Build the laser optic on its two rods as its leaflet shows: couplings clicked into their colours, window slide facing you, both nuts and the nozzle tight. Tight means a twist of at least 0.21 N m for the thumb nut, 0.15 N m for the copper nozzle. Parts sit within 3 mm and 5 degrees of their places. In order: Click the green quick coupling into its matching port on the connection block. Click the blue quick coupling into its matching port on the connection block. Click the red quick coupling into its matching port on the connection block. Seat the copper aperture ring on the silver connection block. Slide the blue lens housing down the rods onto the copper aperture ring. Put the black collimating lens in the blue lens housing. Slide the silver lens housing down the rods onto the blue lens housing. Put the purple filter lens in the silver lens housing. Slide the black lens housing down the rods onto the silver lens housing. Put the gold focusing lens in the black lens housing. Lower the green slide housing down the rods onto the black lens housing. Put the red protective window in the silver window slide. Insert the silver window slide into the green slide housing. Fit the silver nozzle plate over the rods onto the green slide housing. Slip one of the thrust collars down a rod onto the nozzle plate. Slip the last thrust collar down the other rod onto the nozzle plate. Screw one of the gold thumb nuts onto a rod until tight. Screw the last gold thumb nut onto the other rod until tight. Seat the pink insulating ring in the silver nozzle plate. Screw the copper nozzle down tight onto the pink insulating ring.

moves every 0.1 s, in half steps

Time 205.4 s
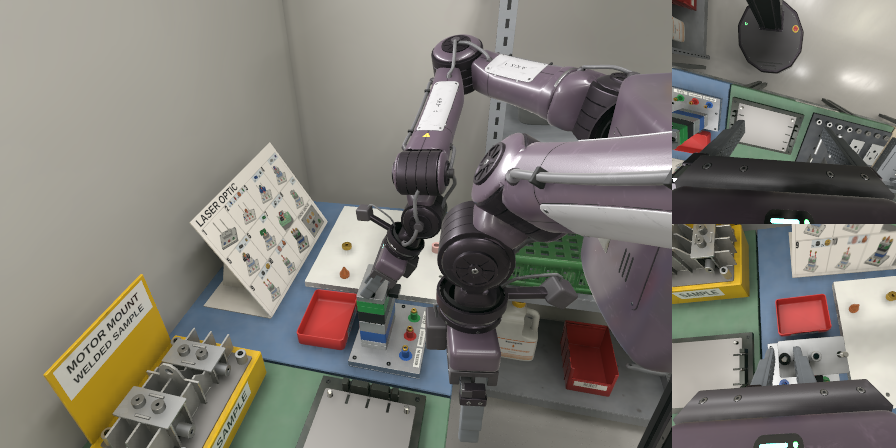C534 R496654423452587515530500595025e550565477 L522622339501600499487500401110e542517274

R504458507
R508458518500500500505
R510468536
R512476552
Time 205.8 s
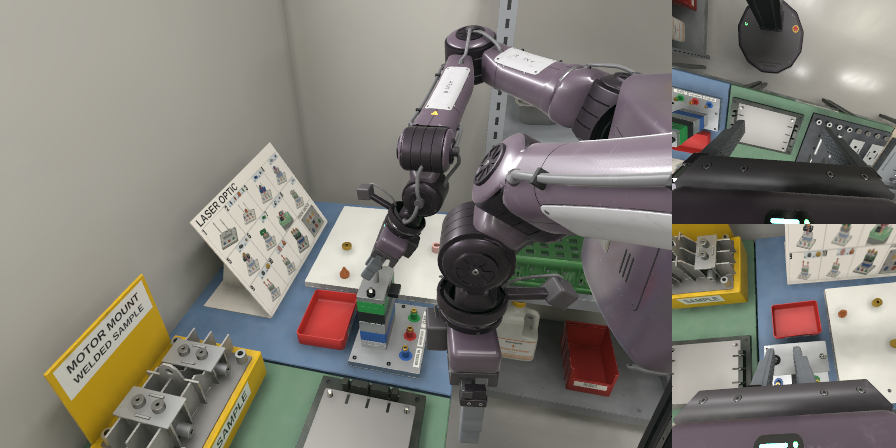C534 R498646429452587515530500595030e556562482 L522622338501600500487500401110e542517274

R515486572e582504544
R518498586
R522516591
R522532591
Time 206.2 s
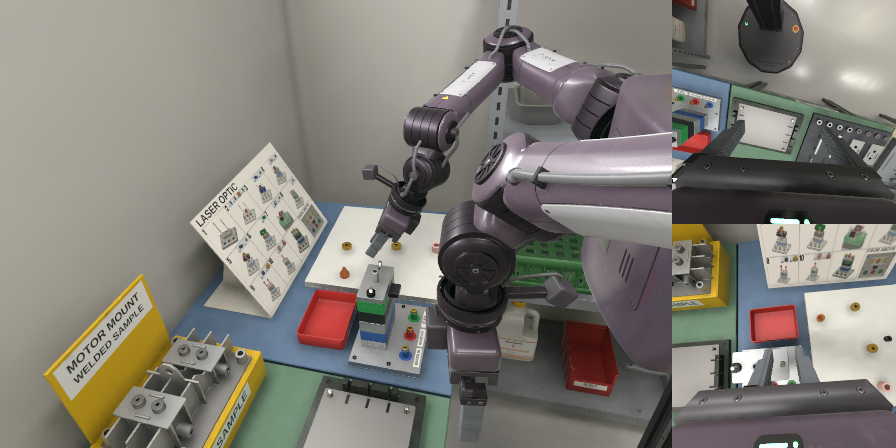C534 R501647445452587515530500595030e578566491 L522622339501600500487500401110e542518274

R520540590
R520540590
R521540588
R521540588
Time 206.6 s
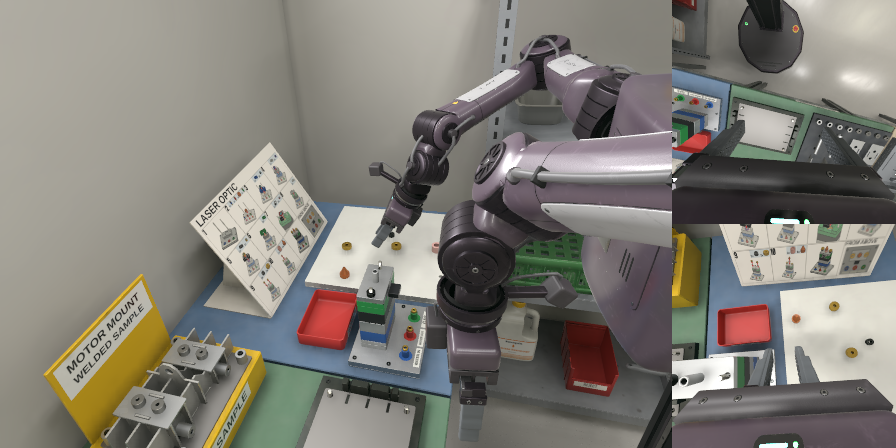C534 R505657468453587515530500595030e599573494 L522622339501600499487500401110e542518274

R520540587
R520540587
R520540587
R521540588
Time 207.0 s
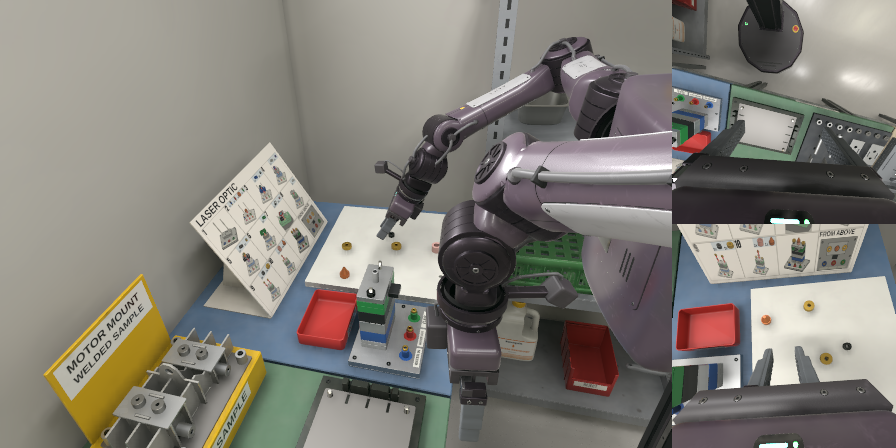C534 R509667488452587515530500595030e609575493 L522622339500600499487500401110e542518274

R521540588
R520540587
R520538587
R518538586
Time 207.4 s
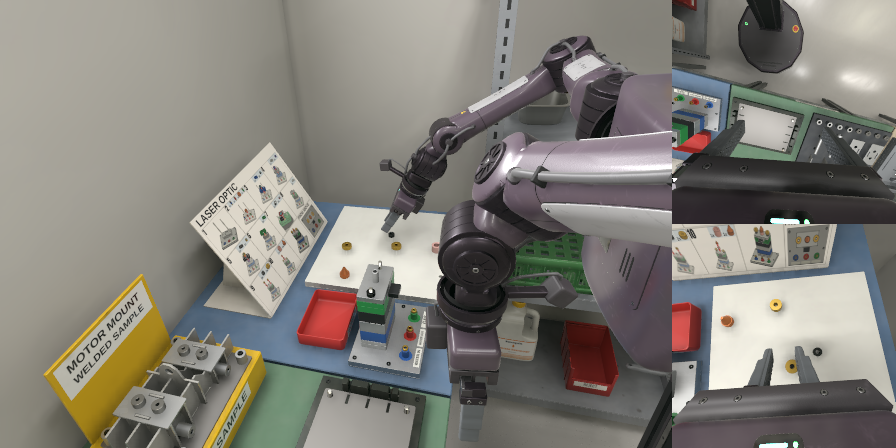C534 R514676508452587515530500595030e611575492 L522622339500600499487500401110e542518274

R517534576
R515528563
R513518545
R509510528
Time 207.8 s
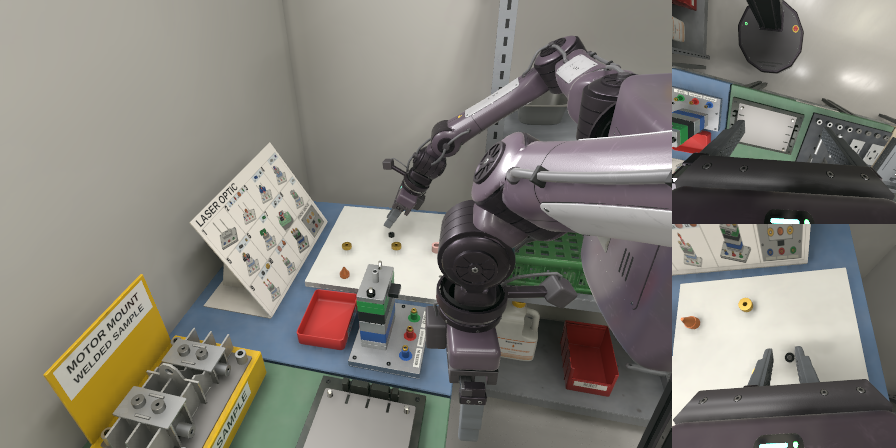C534 R516682520452587515530500595030e607575493 L522622339500600499487499401110e542518273

R505504513
hold
hold
R503496497
R503498497
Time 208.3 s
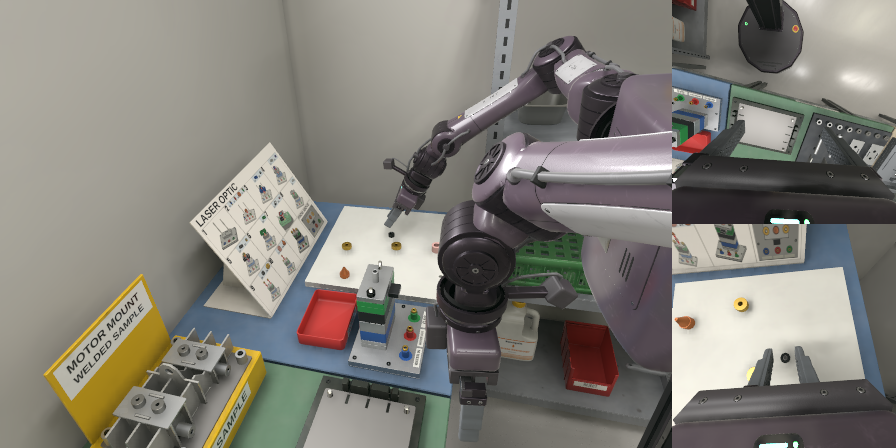C534 R516682522452587515530500595030e607575493 L522622339500600499487500401110e542518273

R501510499
R501524499
R500534497
R503536497
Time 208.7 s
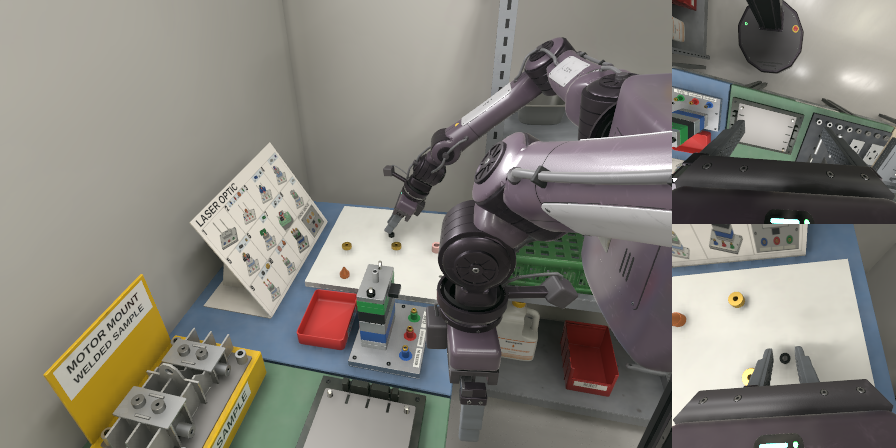C534 R516689521452587515530500595030e603576494 L522622339500600499487499401110e542518274

R503530497
R504522498
R503510497
hold
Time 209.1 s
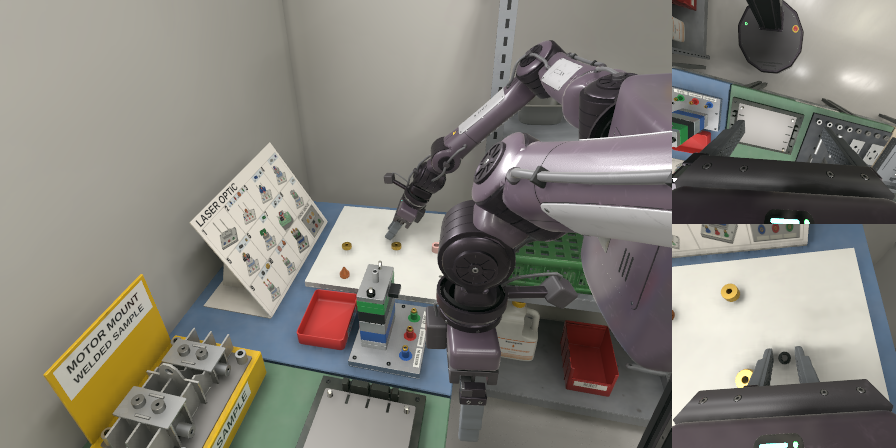C534 R516693521452587515530500595030e599577494 L522622339500600499487499401110e542518273

hold
R501496499500500500470
hold
hold
hold
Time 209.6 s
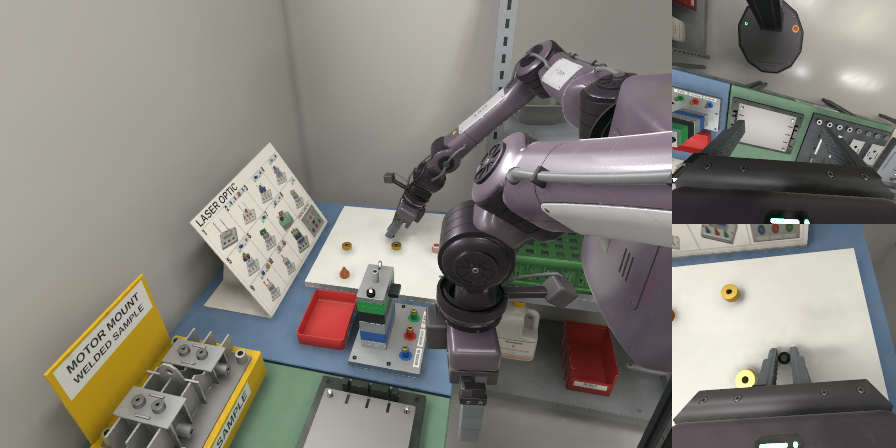C534 R516693521452587515530500595017e599577494 L522622339500600499487499401110e542518273

hold
hold
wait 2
R501482499
R503464497
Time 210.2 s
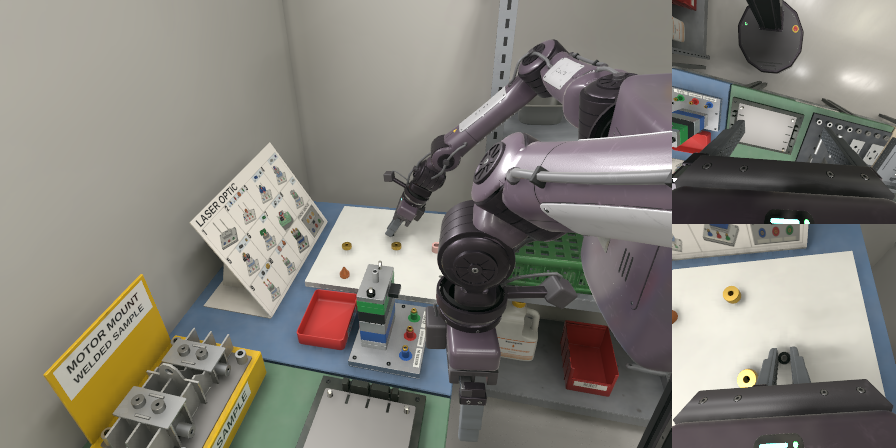C534 R516690522452587515530500595016e600576494 L522622339501600499487499401110e542518273

R503450494
R501444487
R496446475
R494454459
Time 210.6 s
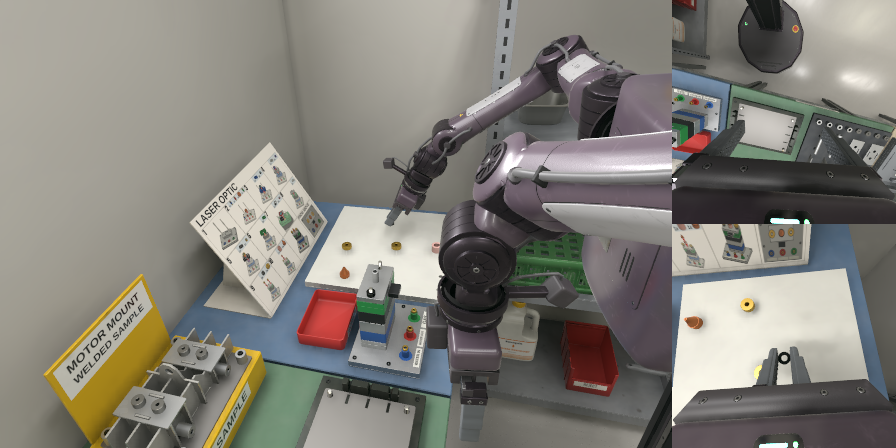C534 R516679518452587515530500595016e608575493 L522622339500600499487499401110e542518273

R491462442
R488466428
R487464417
R486460410
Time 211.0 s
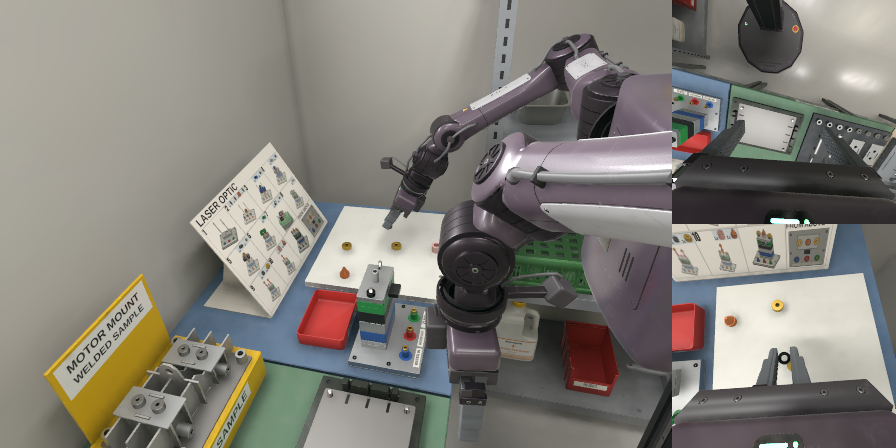C534 R513672502452587515530500595016e612574492 L522622339501600499487499401110e542518274

R486458407
R486458407
R486458407
R486460407
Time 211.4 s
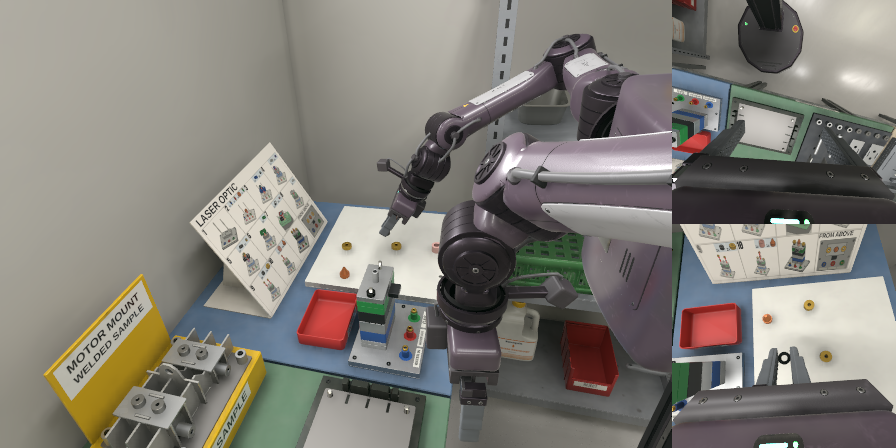C534 R510663482452587515530500595016e611574492 L522622339500600499487499401110e542518274

R486460407
R485460407
R485458407
R485458407
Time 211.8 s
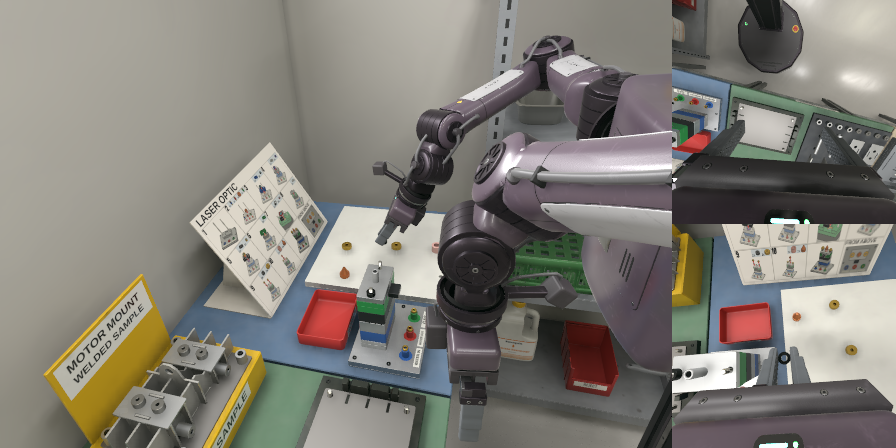C534 R506655464452586515530500595016e600574494 L522622339500600499487499401110e542518274

R487462411
R489466421e412486495
R491472434e420484491
R494484448e435490488
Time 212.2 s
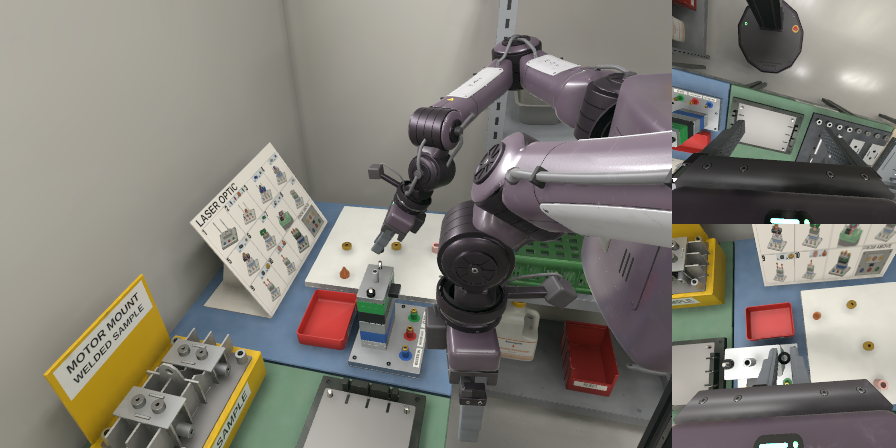C534 R503648446452587515530500595016e583572493 L521622339501600499487499401110e542517274

R499504466e459504492
R498514485e477506495
R501512496
hold
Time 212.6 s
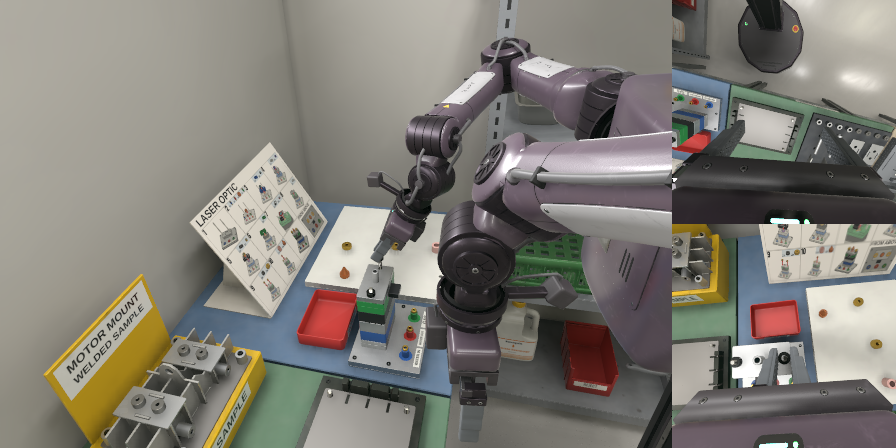C534 R503650443452587515530500595016e577572492 L522622339500600499487499401110e542518274

hold
hold
R501502496
R500506497
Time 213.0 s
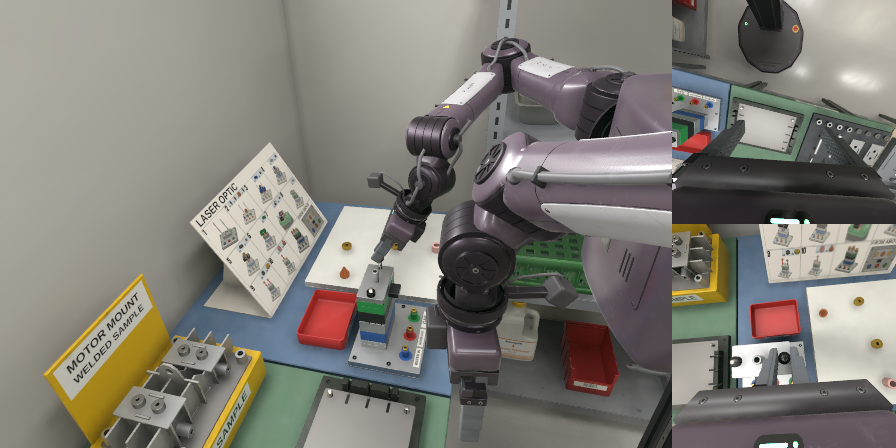C534 R503650443452587515530500595016e577572492 L522622339500600499487500401110e542518274

R501508499
R501510499
R503514500
R501516499
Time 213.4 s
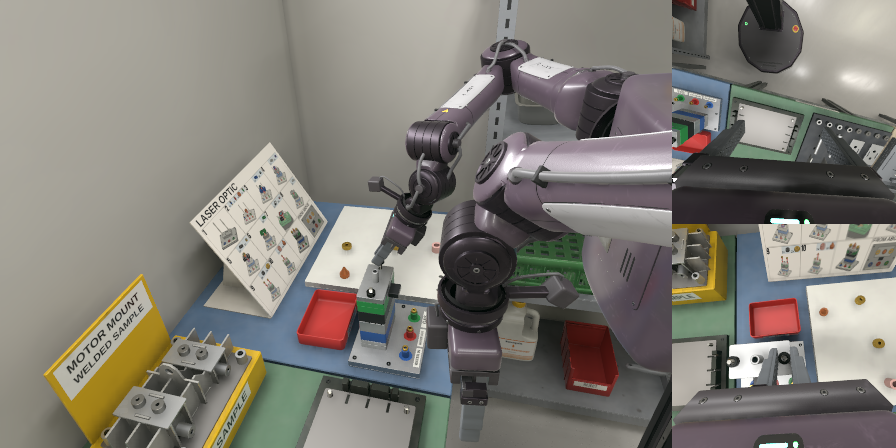C534 R503653443452587515530500595016e577573491 L522622339500600499487500401110e542517274

R499522499
R501518499
hold
R501500499
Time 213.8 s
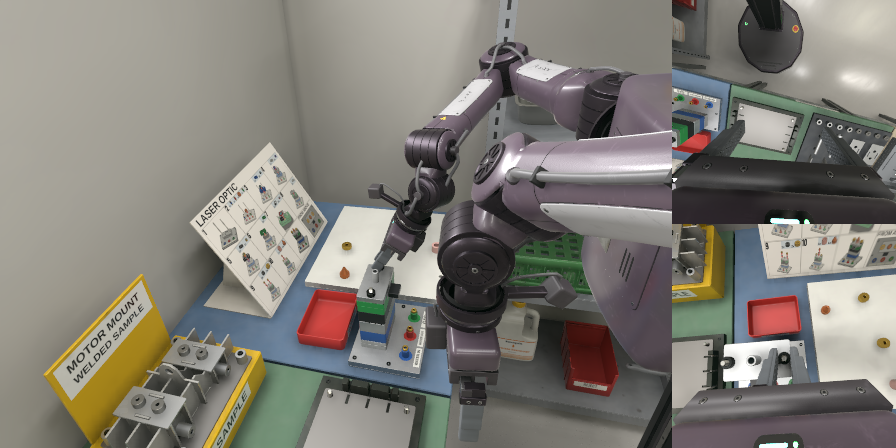C534 R503656443452587515530500595016e577574491 L522622339501600499487499401110e542518274

hold
hold
R501498499500500500510
R501498499500500500509
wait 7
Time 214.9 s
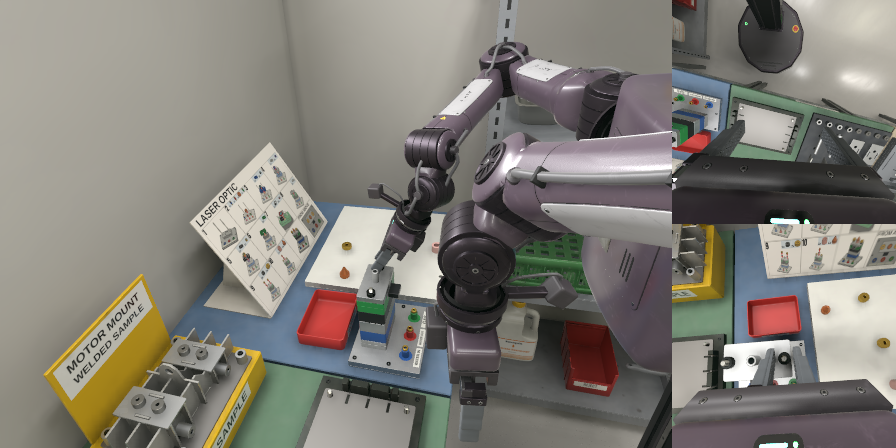C534 R503656443452587515530500595025e577574491 L522622339500600499487500401110e542518274

hold
hold
hold
R503484497
R503468500
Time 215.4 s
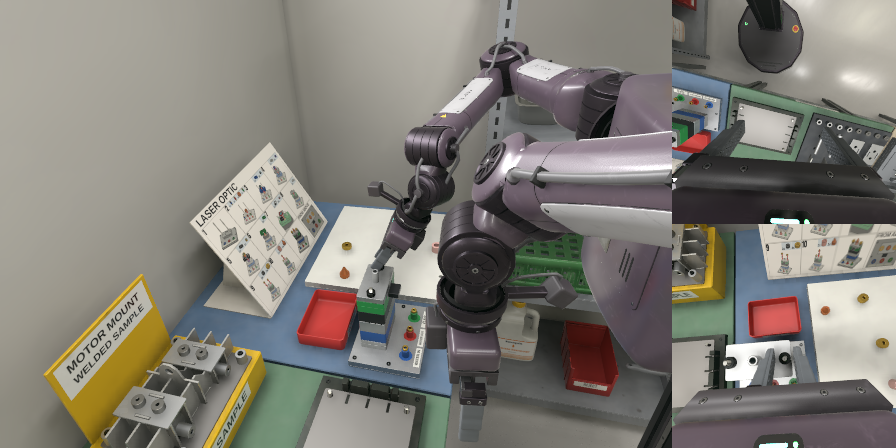C534 R503654443452587515530500595025e577574491 L522622339501600499487499401110e542518274

R505462510501498499500
R508466521500498494515
R513478539497496492500
R517494555497494489500
